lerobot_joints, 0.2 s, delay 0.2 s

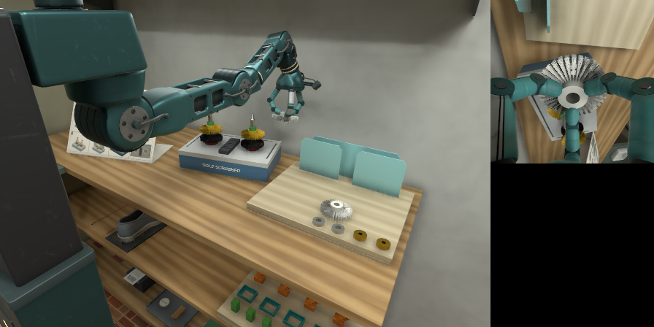R joints 0 83 34 -13 -89 -161, 701 -22 1033, -15 3 -99, -91 39 15, 30, tips 0 -22 135, 21 12 135, -20 12 136. Torso joints 557. Base. Camera -215 -488 1366, 73 51 -45, 57 -82 0
{"j1.pos": 0.0, "j2.pos": 82.8, "j3.pos": 34.3, "j4.pos": -13.5, "j5.pos": -88.5, "j6.pos": -160.6, "grip.pos": 20, "thumb_x.pos": 0.0, "thumb_y.pos": -22.4, "thumb_z.pos": 134.9, "index_x.pos": 20.9, "index_y.pos": 12.1, "index_z.pos": 135.4, "middle_x.pos": -20.1, "middle_y.pos": 11.6, "middle_z.pos": 135.9, "t1.pos": 557.3, "forward.pos": 0.0, "left.pos": 0.0, "turn_left.pos": 0.0}

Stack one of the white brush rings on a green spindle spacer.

{"j1.pos": -8.9, "j2.pos": 80.0, "j3.pos": 45.4, "j4.pos": -15.4, "j5.pos": -92.1, "j6.pos": -159.5, "grip.pos": 10, "thumb_x.pos": 0.0, "thumb_y.pos": -18.4, "thumb_z.pos": 132.8, "index_x.pos": 11.0, "index_y.pos": 6.1, "index_z.pos": 129.4, "middle_x.pos": -10.1, "middle_y.pos": 5.6, "middle_z.pos": 129.8, "t1.pos": 557.3, "forward.pos": 0.2, "left.pos": 0.0, "turn_left.pos": 0.0}
